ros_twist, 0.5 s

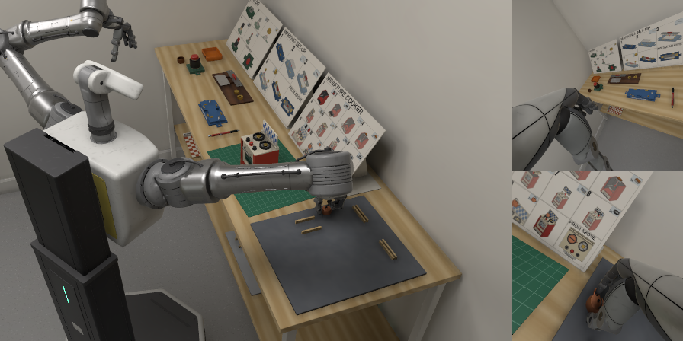R 552 -445 24, 5 9 -99, 87 -50 0, 24, tips 14 23 134, 16 79 135, 7 47 80, -11 44 72. L 465 380 378, 0 0 -100, -95 -32 0, 104, tips 9 10 133, 25 -112 135, 6 -113 135, -11 -113 131. Base. Camera -575 -926 1148, 64 44 -63, 59 -81 3

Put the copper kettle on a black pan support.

right_twist: {linear: {x: 0.000, y: 0.000, z: 0.000}, angular: {x: 0.00, y: 0.00, z: 0.00}}
right_gripper: {position: 0.001}
right_thumb: {thumb_x: 0.000, thumb_y: 0.011, thumb_z: -0.002}
right_index: {index_x: 0.001, index_y: -0.010, index_z: -0.003}
right_middle: {middle_x: 0.001, middle_y: -0.001, middle_z: -0.009}
right_ring: {ring_x: 0.000, ring_y: 0.000, ring_z: -0.007}
left_twist: {linear: {x: 0.000, y: 0.000, z: 0.000}, angular: {x: 0.00, y: 0.00, z: 0.00}}
left_gripper: {position: 0.104}
left_thumb: {thumb_x: 0.000, thumb_y: 0.000, thumb_z: 0.000}
left_index: {index_x: 0.000, index_y: 0.000, index_z: 0.000}
left_middle: {middle_x: 0.000, middle_y: 0.000, middle_z: 0.000}
left_ring: {ring_x: 0.000, ring_y: 0.000, ring_z: 0.000}
cmd_vel: {linear: {x: 0.000, y: 0.000}, angular: {z: 0.000}}
